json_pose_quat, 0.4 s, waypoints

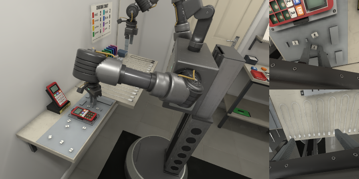R 422 -179 276, 0 0 -100, 0 -100 0, 110. L 521 160 17, 0 0 -100, 83 -56 0, 20. Base. Camera 208 790 645, 10 -80 -59, -97 -22 14
{"right": {"position": [0.422, -0.179, 0.276], "rotation": [0.000, -1.000, 0.000, 0.000], "gripper": 0.110}, "left": {"position": [0.521, 0.160, 0.017], "rotation": [0.002, -0.884, -0.468, 0.001], "gripper": 0.020}, "base": [0.000, 0.000, 0.000]}

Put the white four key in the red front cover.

{"right": {"position": [0.422, -0.179, 0.277]}, "left": {"gripper": 0.011}}
